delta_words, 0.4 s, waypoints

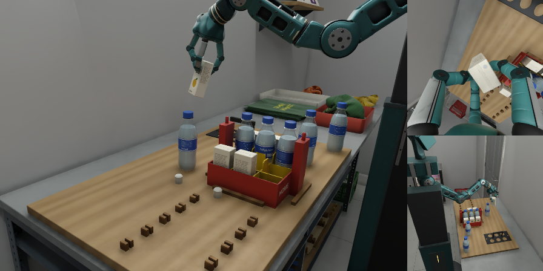R -12 117 969, -26 95 15, 74 30 -60, 20, tips 0 -7 144, 34 19 153, -8 5 145. Base. Camera 434, 1 32 95, 100 -3 0

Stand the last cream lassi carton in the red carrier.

R right 79 down 16 near 125 tipaway 2 ccw 11 tipright 5 close 15t500511493i453473470m521488482 B500500500
